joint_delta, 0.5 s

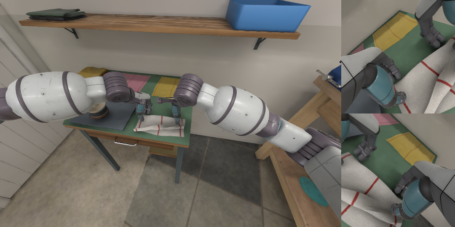R joints 93 33 -64 118 39 -95 64, 682 -14 767, -11 -1 -99, 99 9 -11, 29, tips 21 34 153, 30 84 154, 6 83 154. L joints 114 56 -89 120 53 -65 55, 701 156 764, -7 3 -100, -96 29 7, 37, tips 22 -30 153, 30 -87 154, 6 -88 154. Torso joints 288. Base. Head 2 46. Camera 256 3 1239, 69 2 -72, 3 -100 0

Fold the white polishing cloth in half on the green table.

R502503491502496507507499t500500500i500498500m500498500 L496501499501491504503499t500499500i500500500m500501500 B500500500
